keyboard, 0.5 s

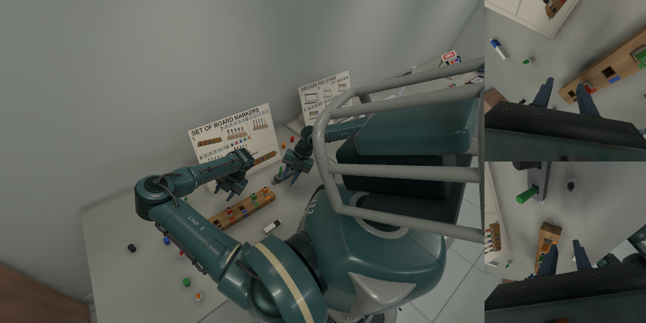R 190 688 582, -28 94 -20, 89 18 -41, 30. L -75 688 507, -37 93 2, 84 34 -41, 44. Base. Camera 811, 0 71 71, 100 0 0

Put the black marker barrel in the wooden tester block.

R> d64 r14 w125 i12 q22 l10 L> d134 f18 s42 k22 e16 j2
